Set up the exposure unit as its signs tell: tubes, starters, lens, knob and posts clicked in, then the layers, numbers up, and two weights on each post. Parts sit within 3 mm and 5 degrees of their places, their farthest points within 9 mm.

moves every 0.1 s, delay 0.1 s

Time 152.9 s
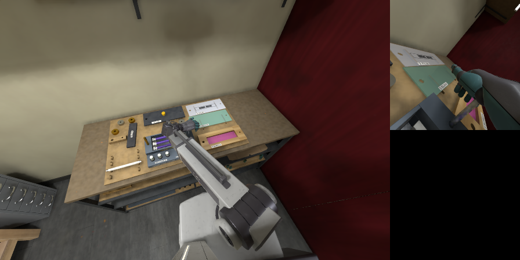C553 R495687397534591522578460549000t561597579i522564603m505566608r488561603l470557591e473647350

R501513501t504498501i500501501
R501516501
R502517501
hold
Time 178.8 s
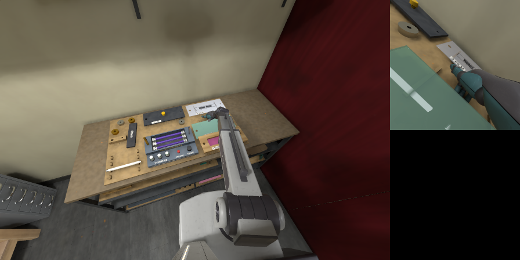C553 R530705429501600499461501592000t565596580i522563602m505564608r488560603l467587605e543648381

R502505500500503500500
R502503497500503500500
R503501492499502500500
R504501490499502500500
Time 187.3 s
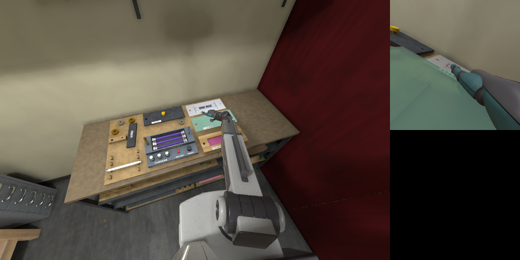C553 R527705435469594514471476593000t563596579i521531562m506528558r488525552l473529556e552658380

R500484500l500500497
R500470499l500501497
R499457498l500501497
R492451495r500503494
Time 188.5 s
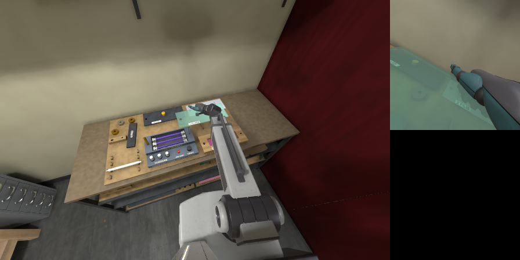C553 R499676419470594514471477593000t563596579i521531562m506527558r488525552l473528554e529632363

R453498474
R453498474l500501497
R452498474
R452498474
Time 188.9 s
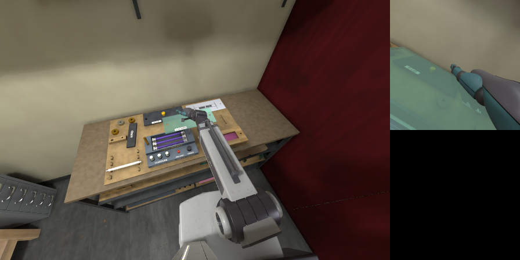C553 R478676408471595513471478593000t563596579i521531562m506527558r488525552l473528553e512632353

R453499474l500501497
R454499475498500500500
R454499475
R463503480498500499500l500501497
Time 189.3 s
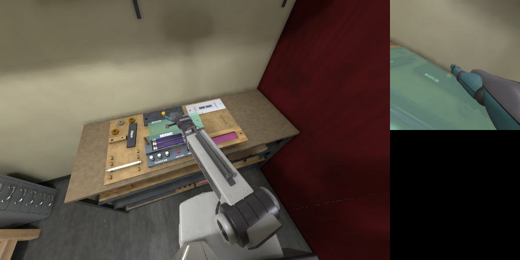C553 R455676399471595514472478593000t563596579i521531562m506527558r488525552l474528553e493631346

R478511488
R491512495
R498505499l499501497
hold
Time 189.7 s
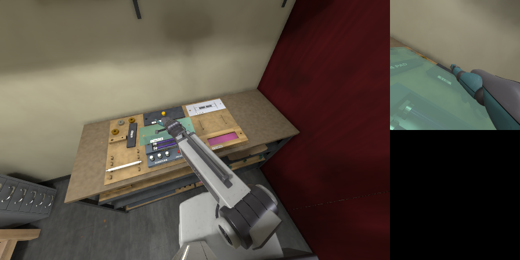C553 R448680390472595513473479594000t563596579i521531562m506527558r488525552l474528552e487634339

hold
Rl500501497
R501499500498500499500
R501500501
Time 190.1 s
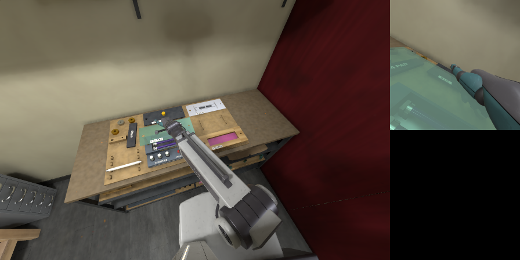C553 R448680390472595513472479594000t563596579i521531562m506527558r488525552l473528552e487635339

R501499501498500499500l500501497
hold
R502498501
Rl500501497
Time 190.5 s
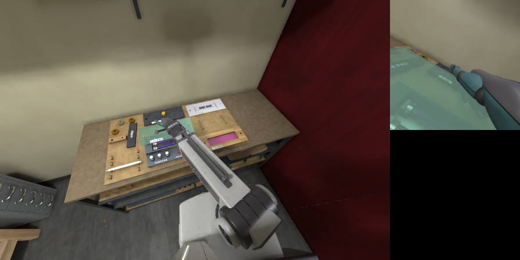C553 R448681390472595512472480594000t563596579i521531562m506527558r488525552l474527551e487635339

hold
R500499501498499500500
R500500502l499501497
R500500502499498501500
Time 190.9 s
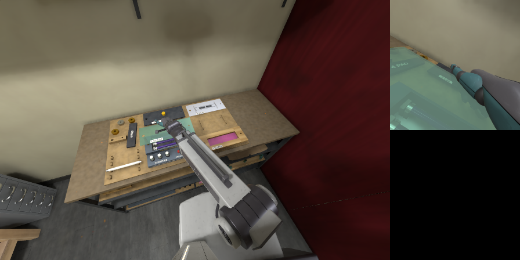C553 R448681391472595512472480594000t563596579i521531562m506527558r488525552l474527551e487635339

R500501502
R501504501l500501497
R501507501
R501508500
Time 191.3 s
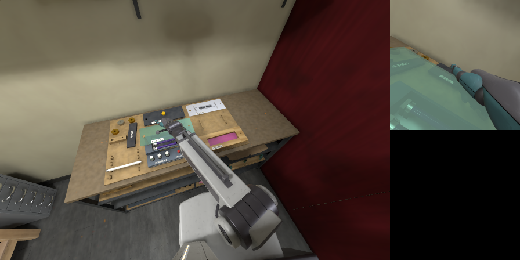C553 R448683391470595511471480593000t563596579i521531562m506527558r488525552l473527550e488636340

R501508500l500501497
R501508500
R501507501
R501504501l500501497
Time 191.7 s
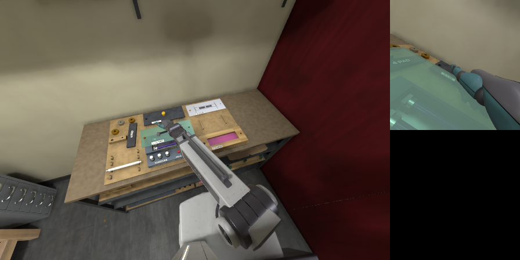C553 R448687391470595511471480593000t563596579i521531562m506527558r488525552l474527550e488640340

hold
hold
R501498501498500499500
hold
hold
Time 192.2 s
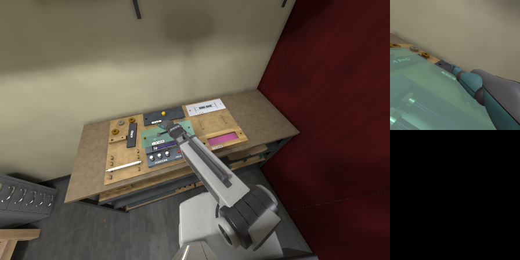C553 R448688391470595511470480593000t563596579i521531562m506527558r488525552l474527549e488641341

R501500501501500500500l499501497
R501503502503500501500
R501507503506500502500
R501509503508500502500l500501497
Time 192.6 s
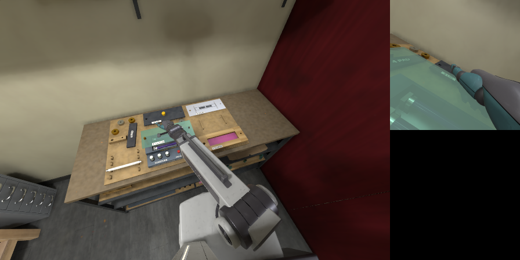C553 R448689392469594514471477593000t563596579i521531562m506527558r488525552l473527549e488643340

R501508503507500501500
R500505502504500501500
Rl500501497
hold
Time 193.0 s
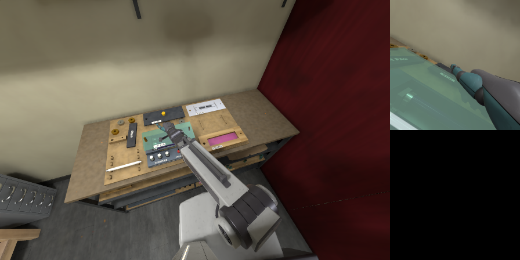C553 R447693393467591524471466590000t563596579i521531562m506527558r488525552l473527549e489649338

hold
R501500501500500500500i501501496m500502496r500502498l500501500
Ri500505511m500506515r501505517l500504515
Ri500512523m499516532r500515533l499512527
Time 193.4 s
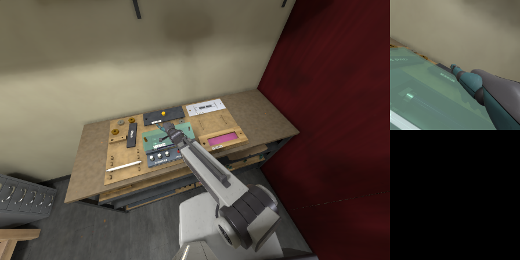C553 R447693393465590525471464589000t563596579i521531562m506527558r488525552l474527549e489650338

Ri500520529m499523535r500522537l498518530
Ri500520522m500521527r500520527l498517521
Ri500516514m501511512r500512512l499509509
Ri500511507m501504505r500505504l500504503
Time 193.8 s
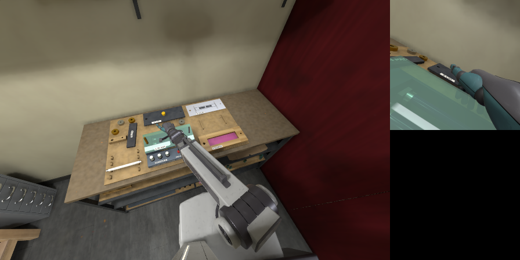C553 R447693393466591525471465589000t564596580i522548591m504548593r489544589l472542579e489650338

Ri500503502
Ri500497498
Ri500495496r500501501
Ri500496497
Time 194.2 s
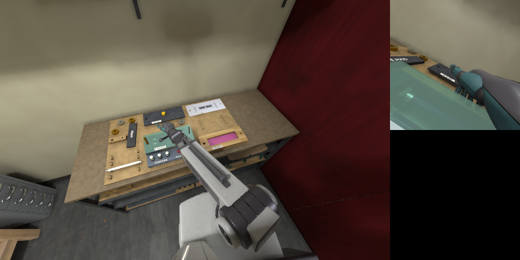C553 R447693393466591525471465589000t564596580i521556597m505552598r489548593l472547583e489650338

Ri500498498l500499499
hold
R501499502l500499498
Rl500499498
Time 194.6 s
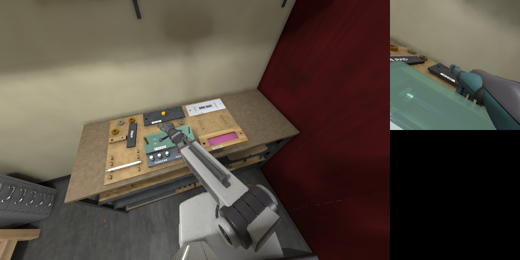C553 R447693393465591525471465589000t564596580i521552594m505552598r488548593l472547583e489650338

hold
R502500500l500499499
R502502499
R502503499l500500501
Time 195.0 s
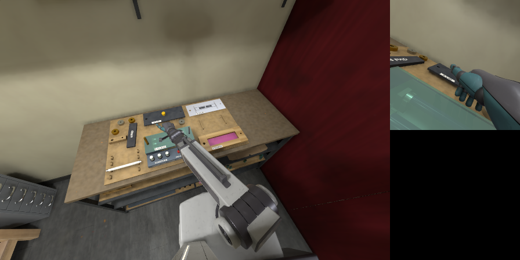C553 R447693393466591525471465589000t564596580i521552594m505552598r488548593l472546581e489650338

R501504501
R500503503
R500502504
R499500505
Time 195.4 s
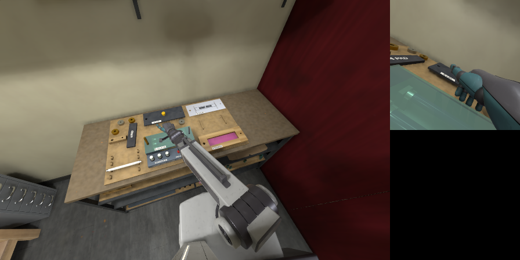C553 R443694396466591524470465589000t564596580i521552594m505552598r488549593l472545581e485651341

R499497506
R499489505
R500480503
R501477502
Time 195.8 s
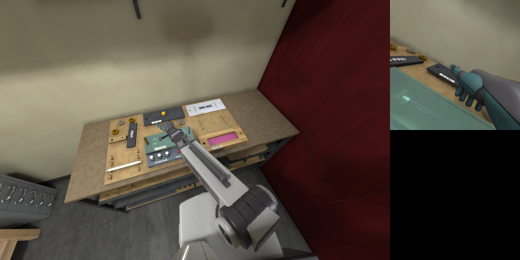C553 R447692395466591525471465589000t564596580i521552594m505552598r488548593l472546582e488649340

R501478502
R501484502
hold
R500499501
